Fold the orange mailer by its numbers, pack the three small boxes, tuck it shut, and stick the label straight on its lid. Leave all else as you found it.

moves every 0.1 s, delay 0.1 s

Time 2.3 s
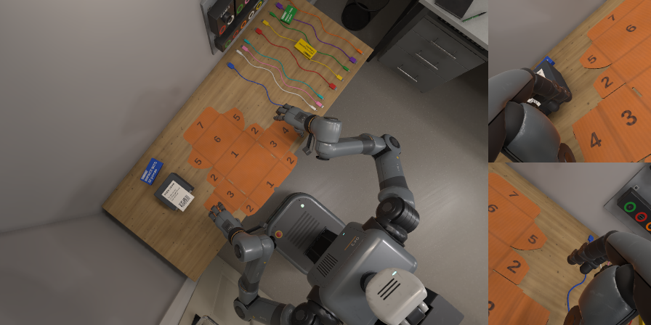C585 R540767311500600499424501565096t517487622i529606624m506607625r482607621e633771289 L484776223500600500576500435096t517513622i529394623m506393625r482393621e502785137

hold
Lt507496501i500497499m500499500
Lt537474501i501488494m500491498r500496499
Lt557444488i503473483m500475493r499487495
Lt549419467i504469477m500463483r497473485
Lt510414454i503477481m500471484r497471480
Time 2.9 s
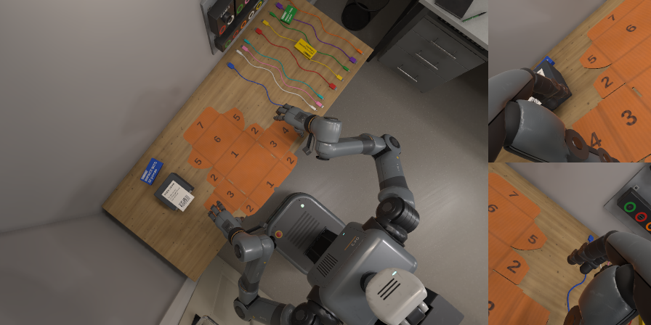C585 R540767311500600499424501565096t517487622i529606624m506607625r482607621e633771289 L484776223500600500576500435083t567475618i531377615m506374620r481384618e502785137

Lt483438464m500483488
Lt477468482m500491491r499489490
Li501496495
Lt493496498i501495493
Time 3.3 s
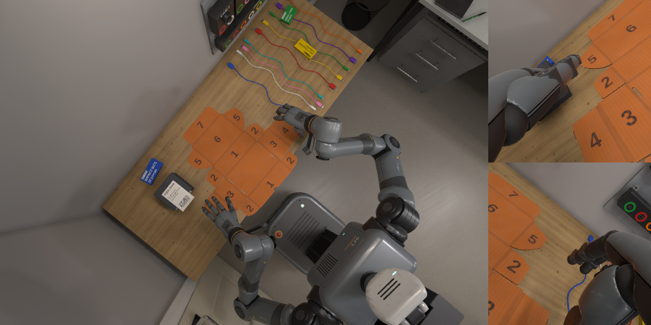C585 R540767311500600499424501565096t517487622i529606624m506607625r482607621e633771289 L483776223500600500576500435027t563399575i533363603m506349603r478357598e502785137

Rt507504501i500503499m500501500
Rt537526501i501512494m500509498r500504499
Rt558556488i503527483m500525493r499513495
Rt549581467i504531477m500533487r497527485
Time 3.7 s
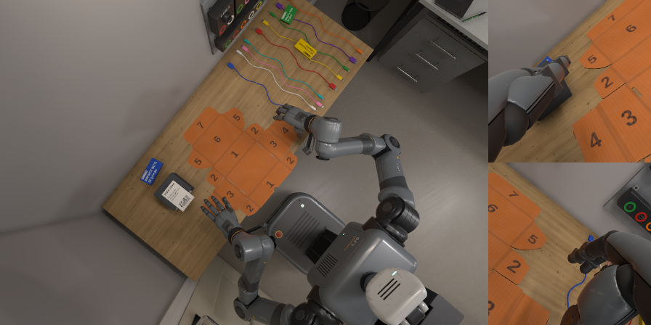C585 R540767311500600499424501565095t542502624i530612621m506613624r482609620e633771289 L484776223500600500576500435026t558397574i533360600m506348601r478356597e502785137

Rt510587454i503523481m500529484r497530480
Rt482563464m500520484
Rm500511489r499509491
Ri501504495m500506494r500504495
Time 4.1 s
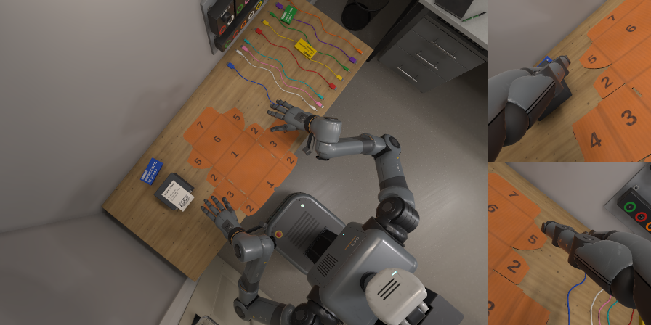C585 R540767311500600499424501565030t568597577i533637603m506649605r478641601e633771289 L483776223500600500576500435026t558397574i533360600m506348601r478356597e502785137

Rt494504498i501505493
R500498500t497502499 L500498500
R500493500e500493500 L500493500e500493500
R500486500e501485500 L500486500e500485499
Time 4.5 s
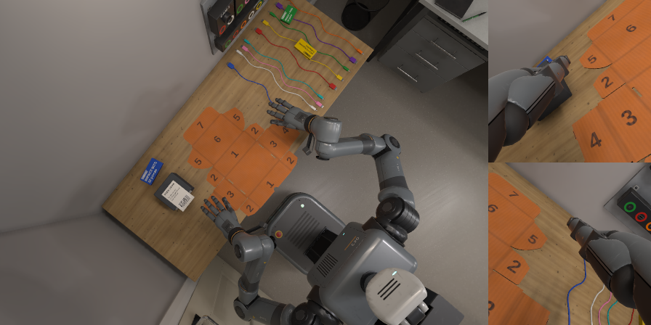C585 R540766311500600499424501565027t559603574i533639601m506653601r478644597e633769289 L483775223500600500576500435026t558397574i533360600m506348601r478356597e502784137

R500479500e500480500 L500479500e500480500
R501475499e498478501 L501475499e499478503
R500475500t501500500e498478501 L500475500e499478503
R500477500e499478501 L500477500e499478501
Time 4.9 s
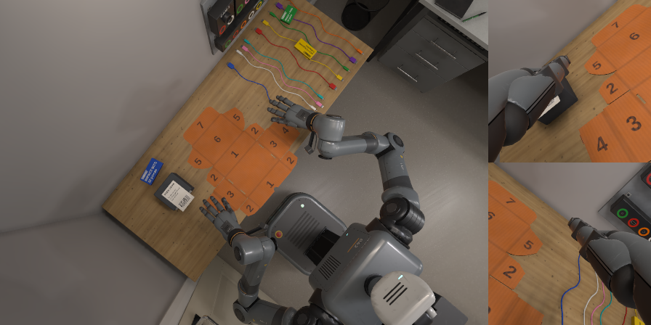C585 R540756311500600499424501565027t558603574i533640600m506653601r478644597e632760289 L484766223500600501576500435026t558397574i533360600m506348601r478356597e501774138

R500479500t499500500e500479500 L500479500e500479500
R500479500t497501500e501479500 L500480500e500479500
R500480500e501479500 L500480500e501480499
R500480499t499500500e500480500 L501480500e500480499
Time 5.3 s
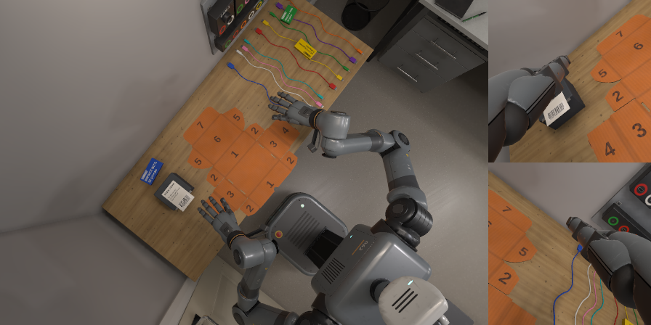C585 R540748311500600499424501565027t559603574i533640600m506653601r478644597e632753289 L483757223500600501576500435026t558397574i533360600m506348601r478356597e501767138

R500479500e500480500 L500479500e500480500
R500479500t501500500e500480500 L500479499e500480500
R500480500e500480500 L500481500e501480499
R500482500e501481499 L500483500e501480498
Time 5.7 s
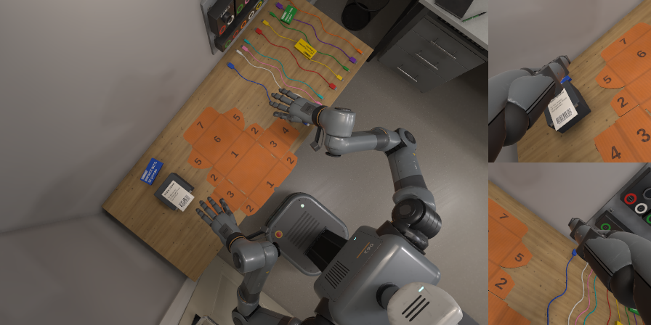C585 R540738311500600499424501565027t559603574i533640600m506653601r478644597e632742289 L483747223500600501576500435027t558397574i533360600m506348601r478356597e501756138

R500487500e503483498 L500487500e503482495
R500494500e503490498 L500493500e502489496
hold
hold
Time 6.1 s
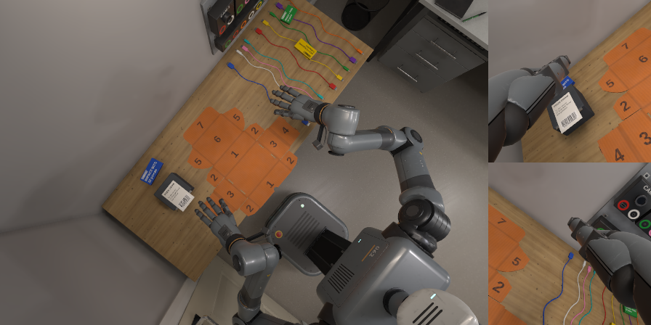C585 R540734311500600499424501565027t559603574i533640600m506653601r478644597e633737289 L484743223500600500576500435027t558397574i533360600m506348601r478356597e502751136

R500499500 L500499500
hold
hold
B498500496
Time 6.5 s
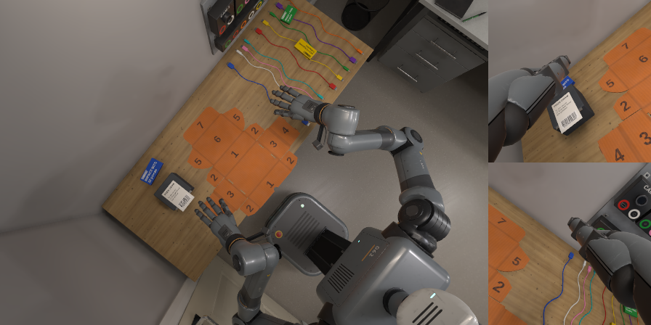C585 R540734311500600499424501565027t559603574i533640600m506653601r478644597e633737289 L483743223500600500576500435027t558397574i533360600m506348601r478356597e502751137

B493500486
B487500473
B481501459
R505498499 L504498500 B475501448
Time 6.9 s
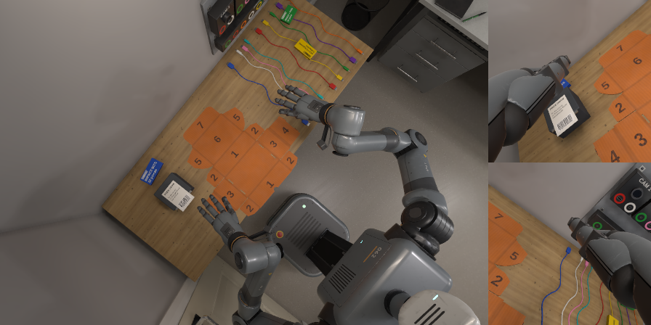C585 R550734312501600499427501568027t559603574i533640600m506653601r478644597e645737283 L488743227501600500573500431027t558397574i533360600m506348601r478356597e503751140

B470502440
R502499499 B466502434
R501499499 B464502428
Li500500499 B462503425
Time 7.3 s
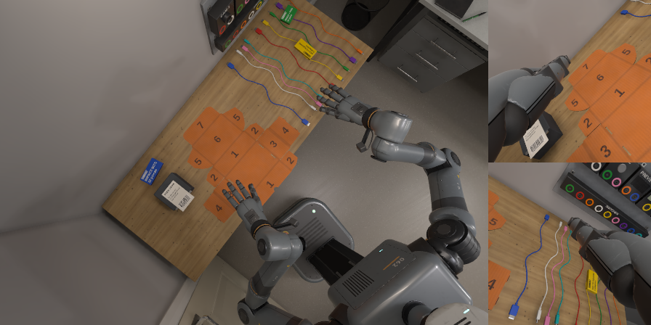C585 R582734310500600499439501579027t559603574i533640600m506653601r478644597e668737268 L507743236500600500560500420027t558397574i533360600m506348601r478356597e507751147

B462503423
Li500500499 B462503425
Li501496495 B464503429
L499500500 B466502434
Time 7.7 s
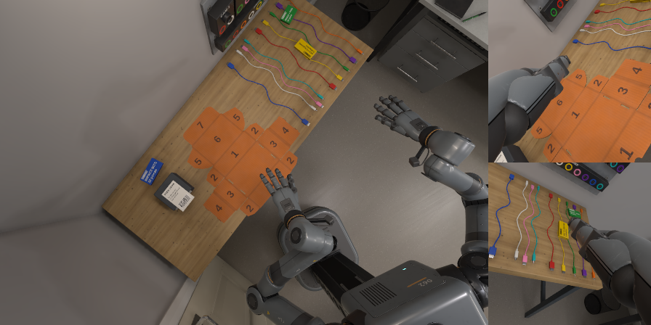C585 R630733296500600499462501592027t559603574i533640600m506653601r478644597e705737230 L539743244500600500538500407025t558397574i533362603m506348601r478356597e517751160

B470502442
B474502451
R498500501 B479501460
L498501501 B486501473
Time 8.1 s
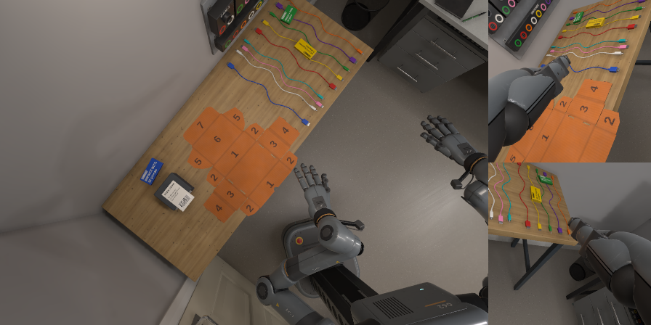C585 R660733280500600500478500598027t559603574i533640600m506653601r478644597e721737204 L561742244500600500521500402026t558397574i533361601m506348601r478356597e524751165

R497500502 B492501485
R496501503 L497501501 B499501492
B508500489
B520500476
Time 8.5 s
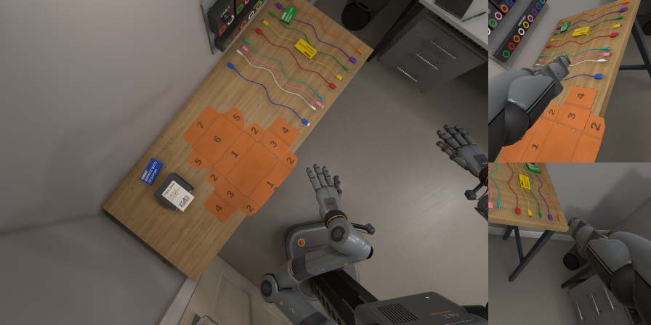C585 R665733276500600500482500598027t559603574i533640600m506653601r478644597e723737201 L566742244500600500517500402026t558397574i533360601m506348601r478356597e525751167

R502501502 L501501503 B531499460
B541498447
R503503504 L503501505 B549497437
B556496431
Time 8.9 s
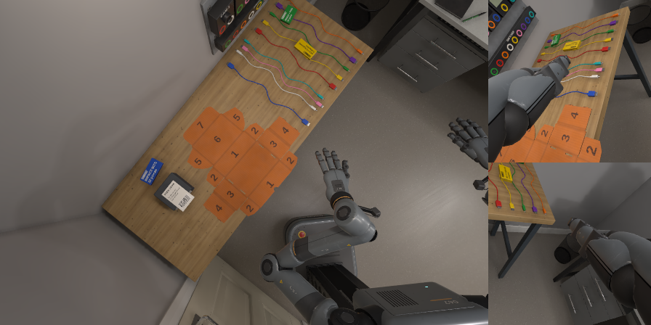C585 R680733284500600500494500600027t559603574i533640600m506653601r478644597e730737203 L577742265501600500506500400026t558397574i533360601m506348601r478356597e528751197

B561496426
R501500500 B563495424
B564495423
B562495426
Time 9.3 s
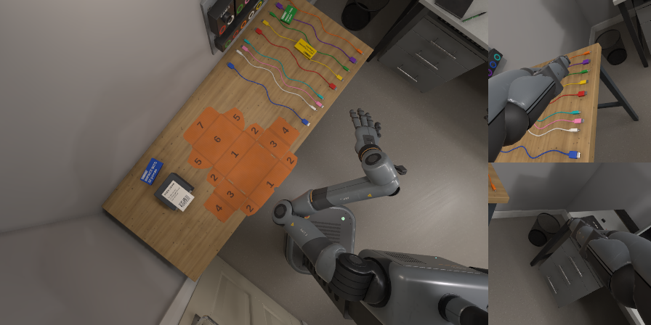C585 R706733295500600499513501599027t559603574i533640600m506653601r478644597e738737204 L601743295501600500486500401026t558397574i533360601m506348601r478356597e539751233

B558496432
B553496439
B545497448
B536498460
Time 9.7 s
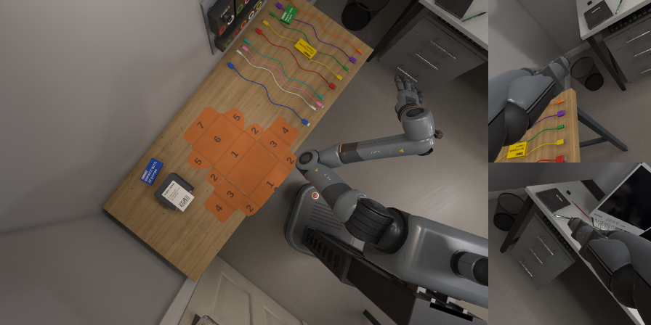C585 R740734299499600499536501593027t559603574i533640600m506653601r478644597e750737204 L639743325500600500463500407026t558397574i533360600m506348601r478356597e565751282

R498498498 L498499497 B525498473
B514499485
R497498498 L496498497 B504499498
B500499507
